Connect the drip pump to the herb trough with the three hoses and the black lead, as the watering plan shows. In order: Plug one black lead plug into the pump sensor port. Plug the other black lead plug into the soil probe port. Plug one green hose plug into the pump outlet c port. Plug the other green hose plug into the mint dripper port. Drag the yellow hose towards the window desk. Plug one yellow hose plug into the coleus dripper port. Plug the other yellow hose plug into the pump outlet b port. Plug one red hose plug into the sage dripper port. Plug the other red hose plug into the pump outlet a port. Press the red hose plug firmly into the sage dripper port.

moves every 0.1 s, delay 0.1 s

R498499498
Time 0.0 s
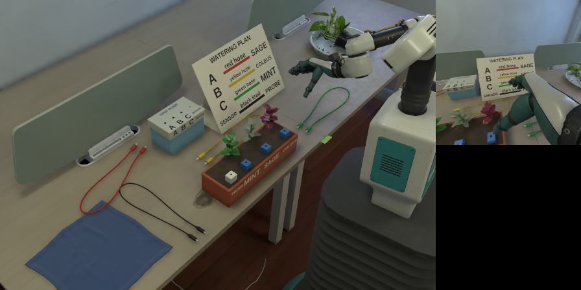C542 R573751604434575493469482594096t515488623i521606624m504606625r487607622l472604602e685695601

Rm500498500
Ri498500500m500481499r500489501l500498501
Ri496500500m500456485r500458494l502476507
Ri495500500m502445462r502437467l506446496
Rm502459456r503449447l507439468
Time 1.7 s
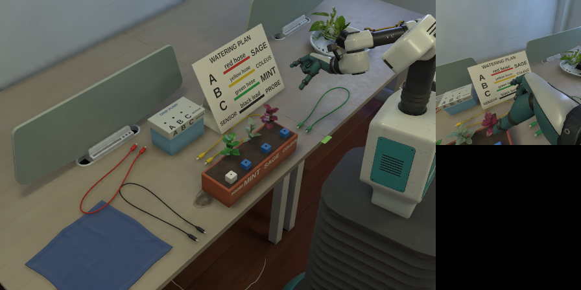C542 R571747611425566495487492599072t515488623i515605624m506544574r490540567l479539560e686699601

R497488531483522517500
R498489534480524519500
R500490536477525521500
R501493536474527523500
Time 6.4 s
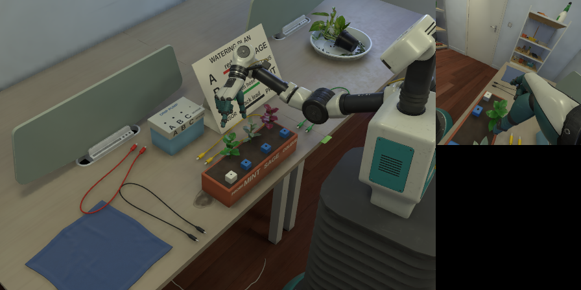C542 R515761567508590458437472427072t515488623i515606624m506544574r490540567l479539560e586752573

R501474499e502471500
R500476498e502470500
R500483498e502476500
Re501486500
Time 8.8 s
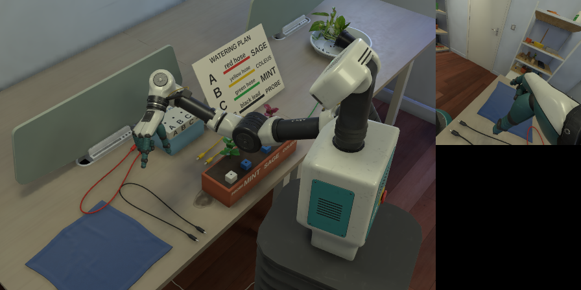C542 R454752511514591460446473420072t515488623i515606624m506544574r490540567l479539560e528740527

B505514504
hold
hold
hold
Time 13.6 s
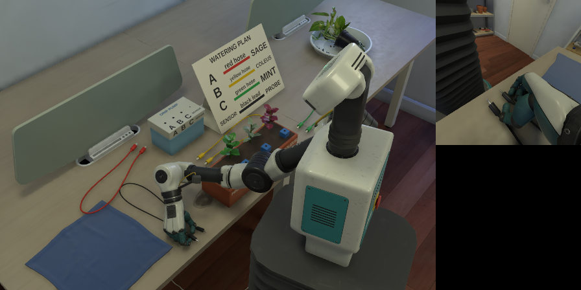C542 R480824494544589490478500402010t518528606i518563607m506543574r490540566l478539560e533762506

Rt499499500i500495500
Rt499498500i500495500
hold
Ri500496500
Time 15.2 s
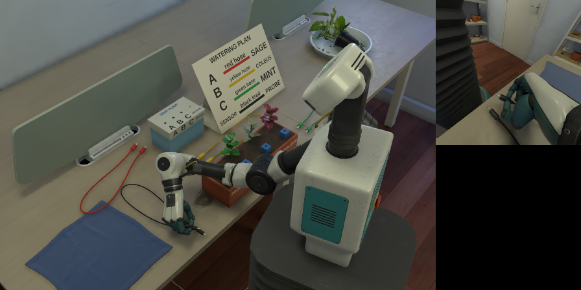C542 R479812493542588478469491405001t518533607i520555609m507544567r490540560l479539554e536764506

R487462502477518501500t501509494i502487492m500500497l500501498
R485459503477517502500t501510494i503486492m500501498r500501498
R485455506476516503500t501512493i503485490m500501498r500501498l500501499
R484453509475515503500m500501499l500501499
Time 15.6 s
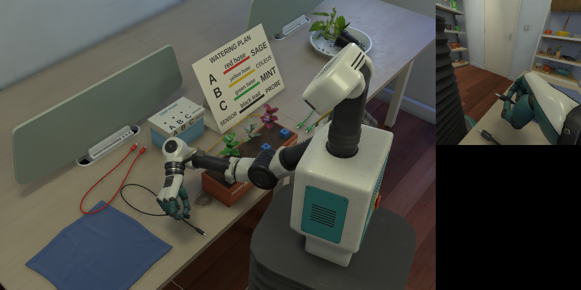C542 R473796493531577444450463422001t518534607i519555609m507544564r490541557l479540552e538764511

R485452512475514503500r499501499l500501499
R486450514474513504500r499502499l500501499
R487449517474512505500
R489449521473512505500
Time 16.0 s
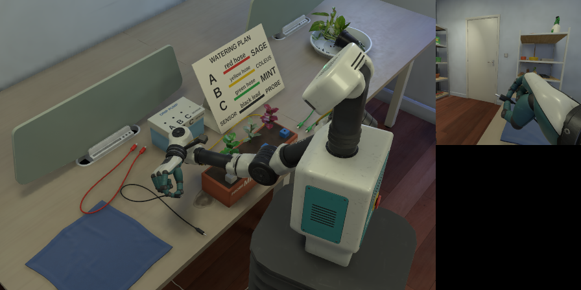C542 R467777497515554417441438449001t518534607i519555609m507545563r490543556l478541551e539763515

R491449525473511505500
R493450528473510505500
R495450530473509506500
R498452533472508506500
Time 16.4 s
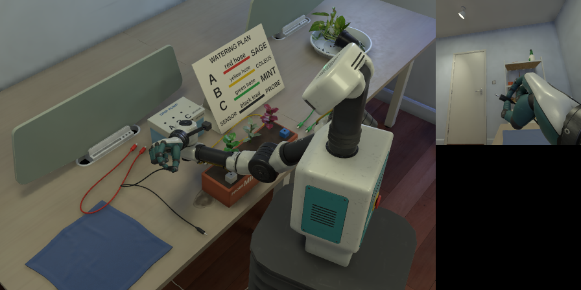C542 R463756507499523403441421482001t518534607i519555609m507545563r490543556l478542551e539762517

R501455536472507507500
R503457538472506507500
R505459541472505508500
R508463543472504508500
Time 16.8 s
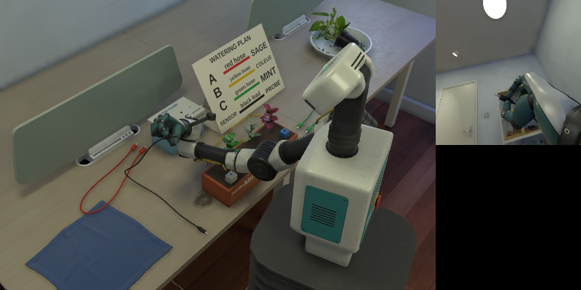C542 R463738522490485402448416518001t518534607i519555609m507545563r490543556l478542551e538761518

R509467544472503508500
R512471545472503509500
R513474546472503510500
R515480546472502510500
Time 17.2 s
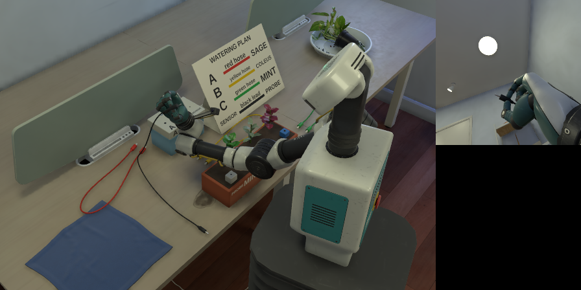C542 R467725541490450414460423550001t518534607i519555609m507545563r490543556l478542551e537760518

R516484546473501511500
R517489546473500511500
R517493546473499512500
R514497536478499510500
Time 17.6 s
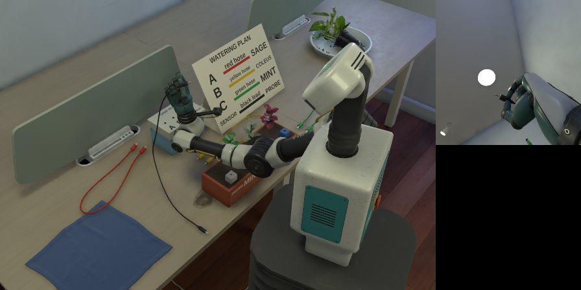C542 R474719560498422437470441575001t518534607i519555609m507545563r490543556l478542551e536758518

R507497518
R502497504495500502500
Rt501511493i502486491
Rt501506496i501490494
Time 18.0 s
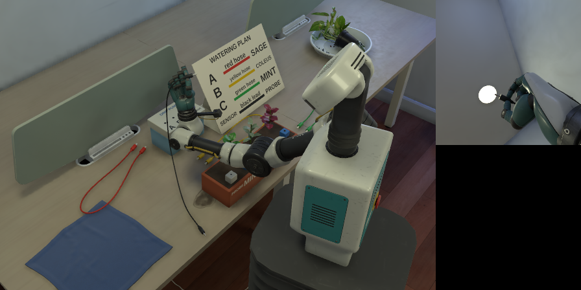C542 R477718568504413450474451583001t518534607i519555609m507545563r490543556l478542551e535758518

Rt501505497i501492495
hold
R504500506496499502500
R510502522487499507500
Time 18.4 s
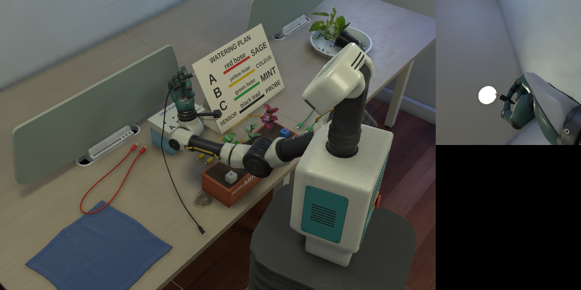C542 R477718568504413451474451583001t519534607i519555609m507545563r490543556l478542551e535758518

R515506536479498511500
R516510540475498513500i502491495
R516515539474497513500t501507496i502489494
R515518536475496514500t501508495i502488493
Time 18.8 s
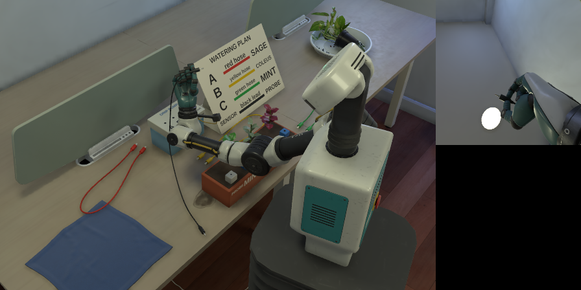C542 R483721583518405476477472593001t519533607i520555609m507545563r490543556l478542551e534757519

R513522534475496515500t501510494i501487492
R511525532475496515500t501511493i502486490
R509527529476495516500t501513492i503485490
R507529527476495516500
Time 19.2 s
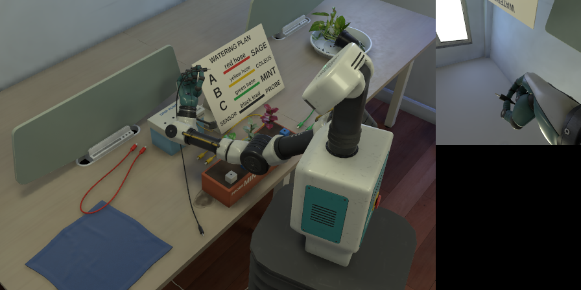C542 R488731598537407509475499597001t519534607i519555609m507545563r490543556l478542551e533756519

R504530523476495517500
R501532520477494517500t501512493
R499532517478494517500
R497532515478494517500
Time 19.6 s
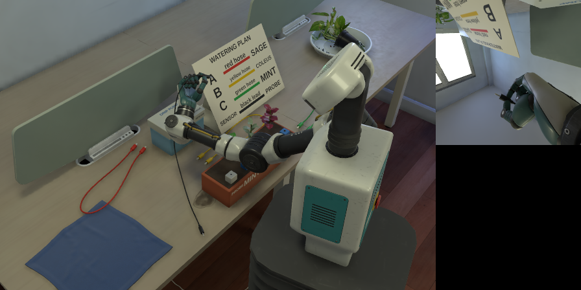C542 R490745609554425539465522591001t519534606i519555609m507545563r490543556l478542551e532755520

R494532513478493518500
R491531510479493518500
R489529508479493519500
R487526507480492519500
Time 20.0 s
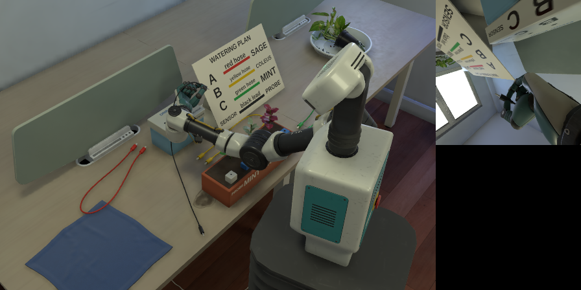C542 R487760615564454562451537579001t519534607i519555609m507545563r490543556l478542551e532754522

R486524505480492520500
R485522504481492520500
R484517503481491521500
R483513503483491522500
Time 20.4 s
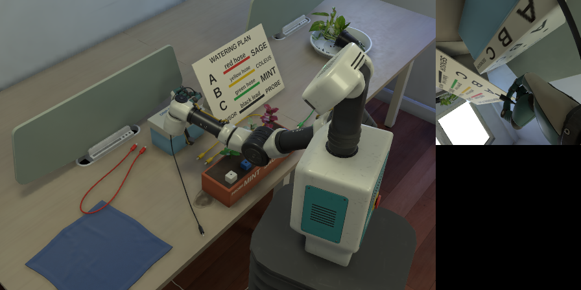C542 R482771618564490576433540562001t519534607i519555609m507545563r490543556l478542551e534753525

R485508504484491522500
R487504507485491523500
R491499509486491522500
R497497511488492520500
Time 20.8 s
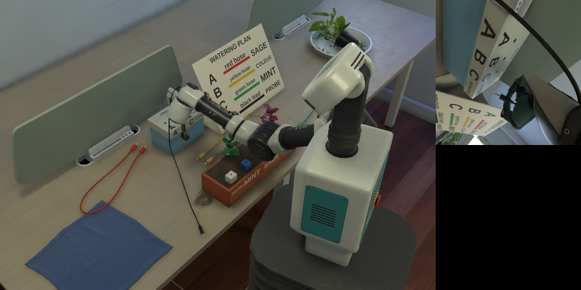C542 R475776621552525581416529545001t519534607i519555609m507545563r490543556l478542551e539753531

R502498512492493517500
R507504512495495513500
R508508509497497509500
R506510504t500509495i502488493
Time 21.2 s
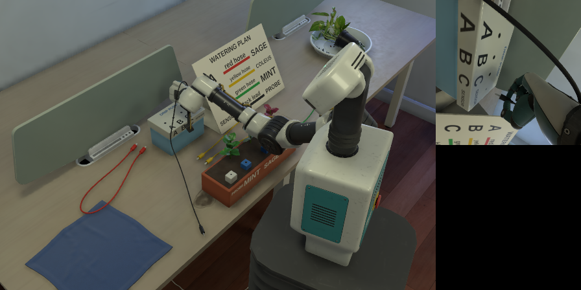C542 R475778626538543582408514536001t519534607i519555609m507545563r490543556l478542551e548753538

R503507501499499502500t500504497i501492495
hold
hold
R500498498i502491495
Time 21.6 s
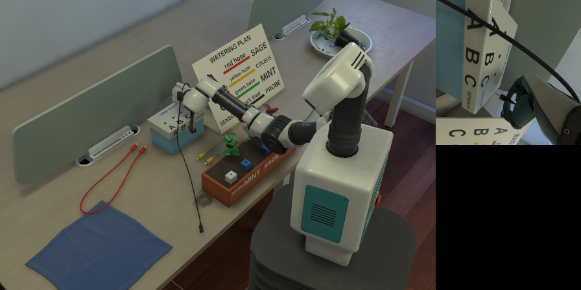C542 R476781627536545582407512534001t519534607i519555609m507545563r490543556l478542551e550754539

hold
hold
hold
hold
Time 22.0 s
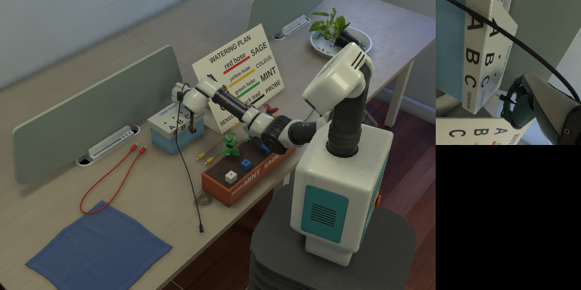C542 R476781626536545582407512534001t519534607i519555609m507545563r490543556l478542551e550754539

R500497498
hold
hold
hold
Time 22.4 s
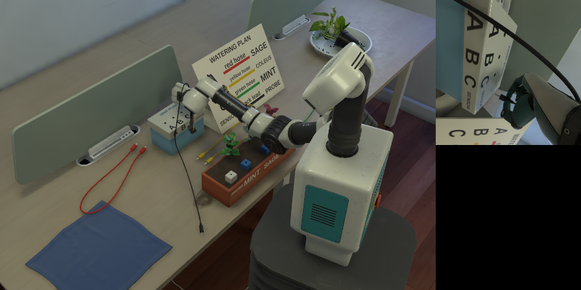C542 R476781626536545582407512534001t519534607i519555609m507545563r490543556l478542551e550754539

hold
hold
hold
R500500498502500500500
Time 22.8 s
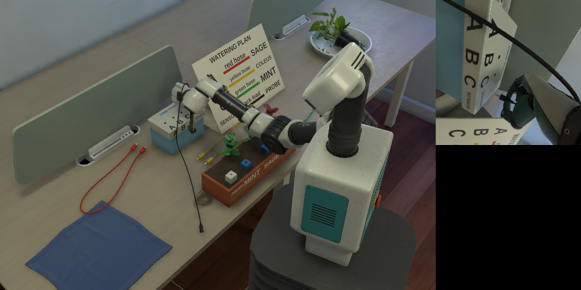C542 R476781626536545582407512534001t519534607i519555609m507545563r490543556l478542551e550754539

R500502498503500501500
R499504497504500502500
R500504498504500502500
R500502498
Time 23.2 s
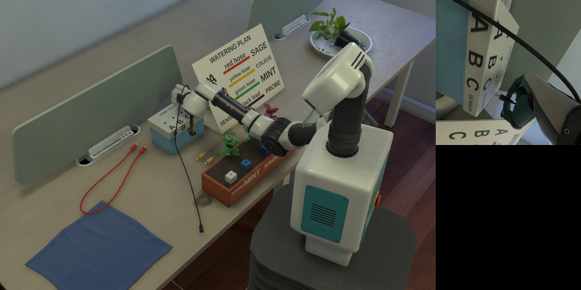C542 R475782626535543583407509535001t519534607i519555609m507545563r490543556l478542551e550755538

hold
hold
hold
hold
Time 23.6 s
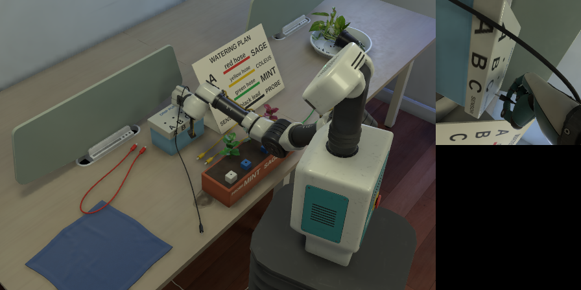C542 R475783626535542584407508535001t519534607i519555609m507545563r490543556l478542551e550756537

hold
R500497500503500501500
R499497501505500501500
R499500501505500501500
R500502500
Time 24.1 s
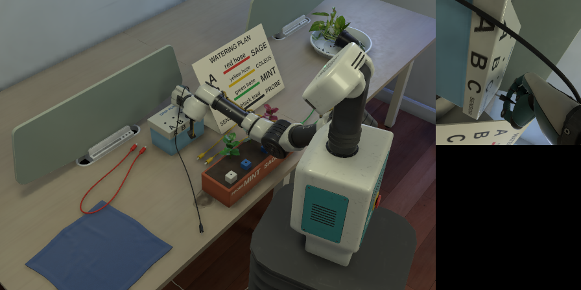C542 R475782627535539585407506535001t519534607i519555609m507545563r490543556l478542551e550756537

R501503499
R501503498
R501502498
hold
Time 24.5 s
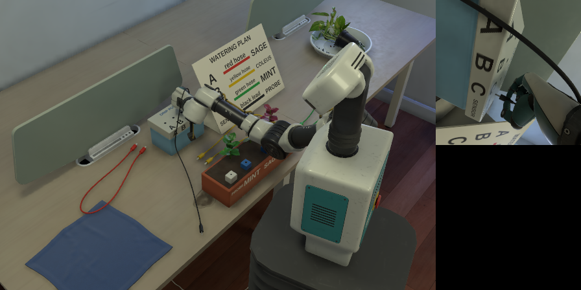C542 R475784627535538586407505535001t519534607i519555609m507545563r490543556l478542551e550757536

hold
hold
hold
R501503499t500506496i501490494
R502507499t501508495i502488492
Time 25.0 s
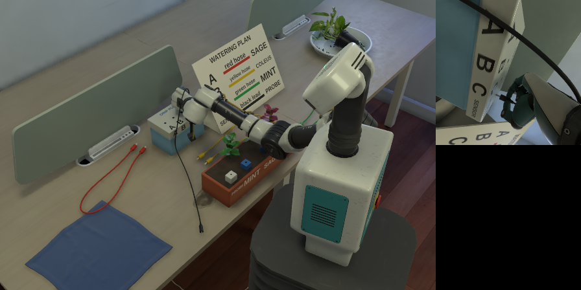C542 R475784627535538586407505535001t519534607i519555609m507545563r490543556l478542551e550757536

R503510498t501510494i502486491
R503512498t502512493i503484490
R503512499t502514491i504482488
R504513498t503516490i504480486
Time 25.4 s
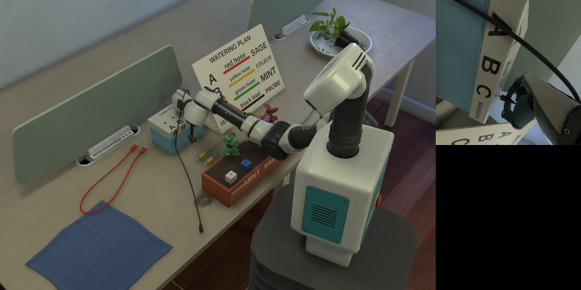C542 R475786627534537586406504535001t517534606i519555609m507545563r490543556l478542551e550757536

R505513498t504518489i505479484
Rt505520487i506477482
Rt504520487
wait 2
R505511498
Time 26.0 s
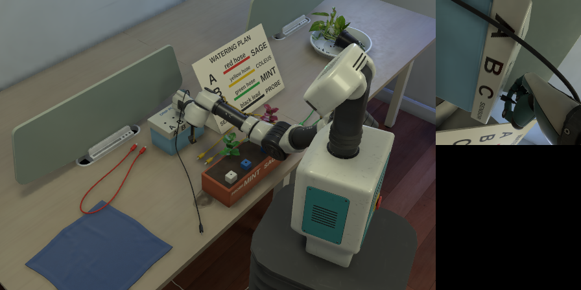C542 R475787627534537586406503535001t516535606i518555609m507545563r490543556l478542551e550757535

R506511498
R505511498
R503511497
R502511498
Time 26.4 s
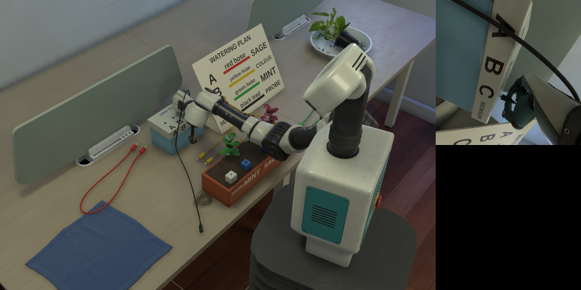C542 R475787627534537586406503535000t516535606i518556609m507545563r490543556l478542551e550757535

R502510499
R503507500
R504507499
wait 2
R502500499t503518488i505478484
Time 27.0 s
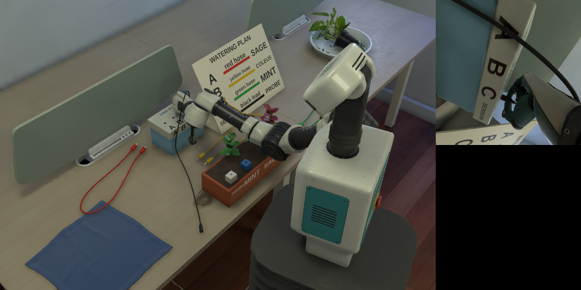C542 R475788626534537586406504535000t517535606i518555609m507545563r490543556l478542551e550757535

R500495499t503516489i505479485
R500494499t502515490i504481486
Rt501514491i504482488
hold
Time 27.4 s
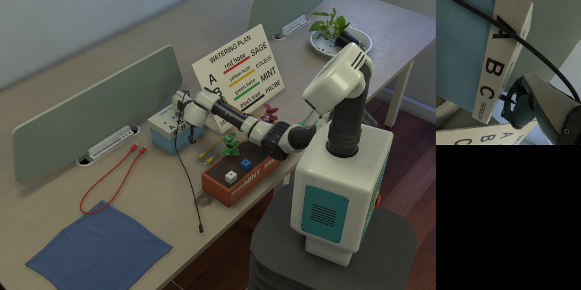C542 R475787627535538586407505535001t518534606i519555609m507545563r490543556l478542551e550757535

Rt501513492i504483489
hold
Rt500507496i502491495
Rt499500500i500499500
Rt500498500i500502500
Rt500496500i499504500
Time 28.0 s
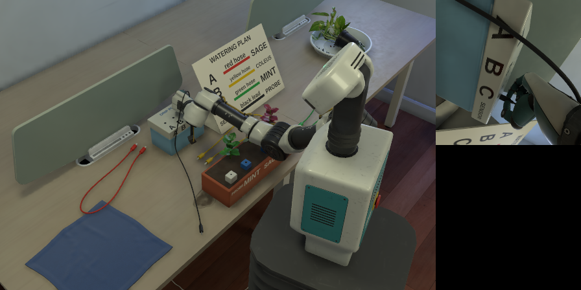C542 R475787626535537586407505535002t519533607i519556610m507545563r490543556l478542551e550757535

Rt499490499i499512498m500499503r500499502l500499501
Rt498489500i498514498m500499506r501496503l501498505
Rt499494500i499509499r500499505l500499504
Rt500501500i500502500m500500506r500499504l501498504
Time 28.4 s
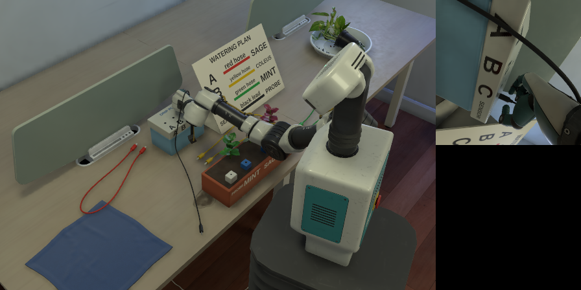C542 R475787627535537586407505535018t517523607i517569608m507544567r490540558l478540553e550757535

R498498493t500503500m500500506r500501505l501499504
R495497484l501499504
R490497472i500499500r500501503
R485495462t500501500r500500502
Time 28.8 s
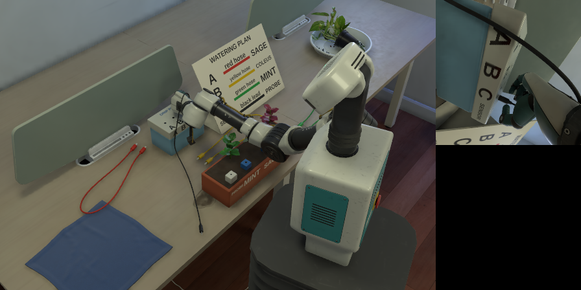C542 R474787623535538586407505535016t517525607i517569608m507544574r490541564l479539558e550758534

R487490456499503500500l500500501
R494482454497507499500r500499501
R506477462492512498500r500499501
R517479473485515496500
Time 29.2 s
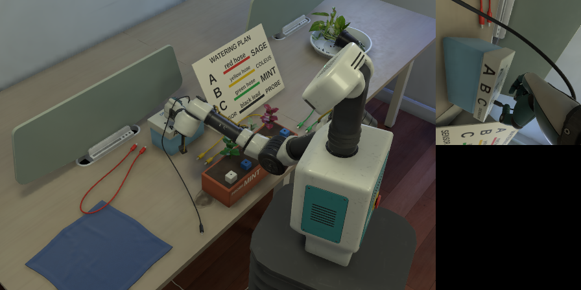C542 R470783607539540583409506540015t517526607i517568608m507544574r490541565l479539560e547763525

R524484480480516494500
R524491479478514493500
R523494475477513492500
R524494473477513492500
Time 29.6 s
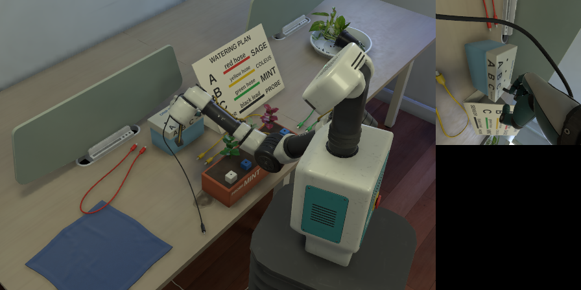C542 R479779598557555561419525553015t517526607i517568608m507544574r490540566l479539560e544761526

R524491474479513492500
R522488476482511493500
R516488482487508495500
R509492490
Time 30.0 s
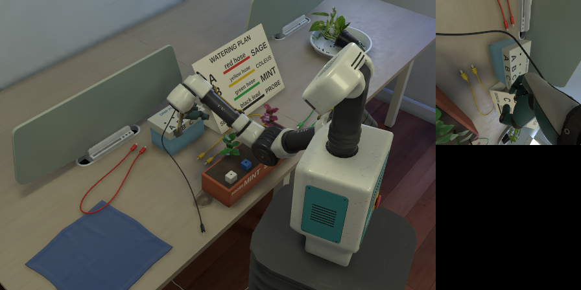C542 R488776587570562536430547555015t517526607i517568608m507544574r490540566l479539560e542757529

hold
hold
hold
hold
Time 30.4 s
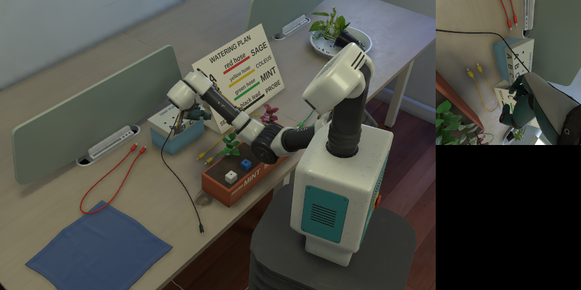C542 R490775586571562533432549554015t517526607i517568608m507544574r490540566l479539560e542756530

hold
R501499500
hold
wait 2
R500496505504498498500
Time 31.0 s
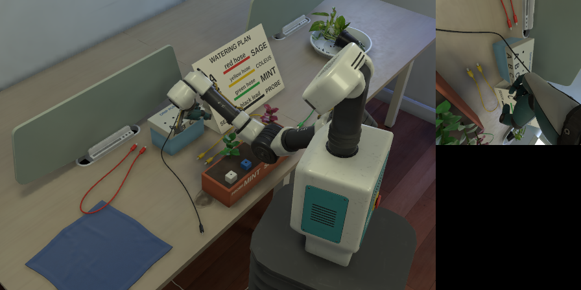C542 R490775586571562533432549554015t517526607i517568608m507544574r490540566l479539560e542756530

R500493513507495497500
R500489521512491496500
R501485526515489494500
R503480530519487491500
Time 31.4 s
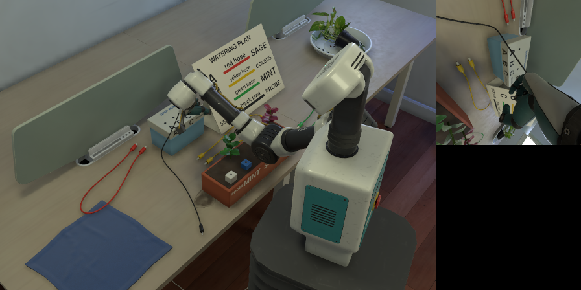C542 R489773593571555545430546554015t517526607i517568608m507544574r490540566l479539560e542756530

R506476532521487489500
R508473530523487488500
R510471528524488487500
R510468524523489486500
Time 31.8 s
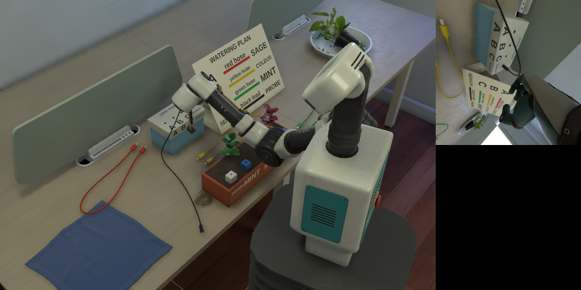C542 R492763606567528568427542554015t517526607i517568608m507544574r490540566l479539560e545758530

R511468520523490485500
R510466516523491484500
R510465512523491483500
R509464508522492483500
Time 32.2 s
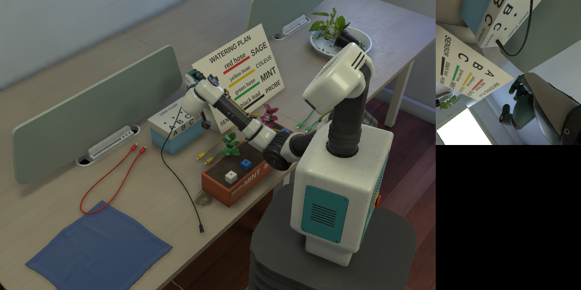C542 R495749615560492580428540557015t517526607i517568608m507544574r490540566l479539560e551762529

R508464505522493483500
R505464501522494483500
R503464498523494482500
R501466494523495481500
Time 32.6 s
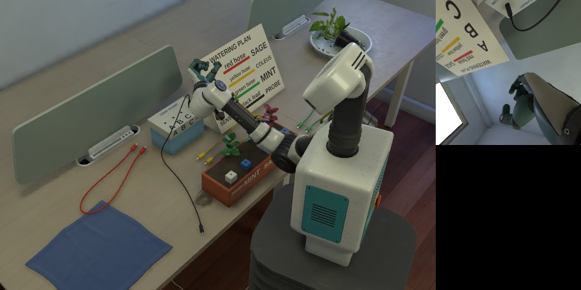C542 R497734617546456577432538562015t517526607i517568608m507544574r490540566l479539560e558765530

R500466491522495481500
R498468488522496481500
R496470486521496481500
R493472484521496481500
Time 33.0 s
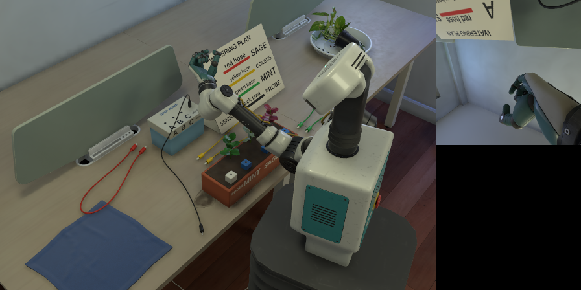C542 R496721613526426562437536569015t517526607i517568608m507544574r490540566l479539560e564768530

R491474483521496480500
R489478481521497480500
R487481479521498480500
R485484478521498480500
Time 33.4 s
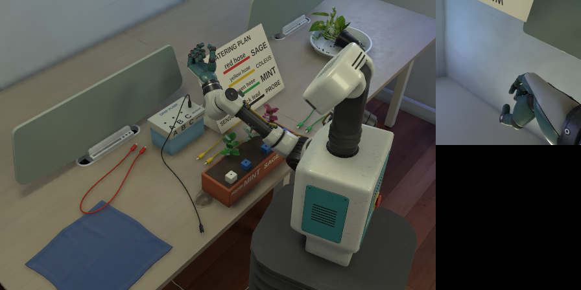C542 R491711606501408539443532576015t517526607i517568608m507544574r490540566l479539560e570769530

R483487478521498479500
R481493478520498479500
R479496478519498479500
R477501477519499479500
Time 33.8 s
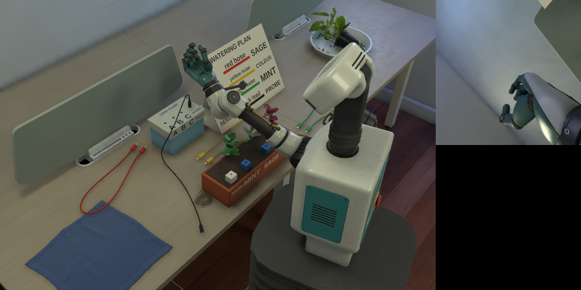C542 R483707597473405513449525582015t517526607i517568608m507544574r490540566l479539560e573769531

R476504477519499478500
R475508477519499478500
R476509477520499479500
R476511476521499480500
